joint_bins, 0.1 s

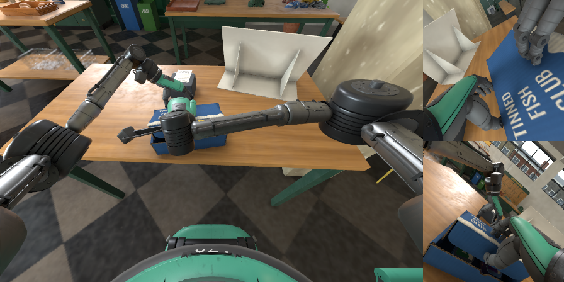R joints 88 15 -94 116 19 -91 92, 464 100 925, 36 5 -93, 92 15 37, 44, tips 15 17 124, 21 75 125, 4 77 125, -12 77 122, -28 74 110. L joints 67 24 -42 58 82 -85 -54, 602 134 864, -13 -3 -99, -25 97 1, 65, tips 14 -7 124, 21 -87 125, 4 -87 125, -12 -87 122, -28 -89 109. Torso joints 224. Base. Head 0 46. Camera 142 0 1264, 58 0 -81, 0 -100 0

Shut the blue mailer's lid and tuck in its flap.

127 128 125 130 124 126 130 82 128 128 128 128 129 128 128 128 128 128 127 128 128 128 128 128 128 128 128 128 128 128 174 128 127 129 128 128 128 128 128 128 128 128 128 128 128 128 128 128 128 128 128 128
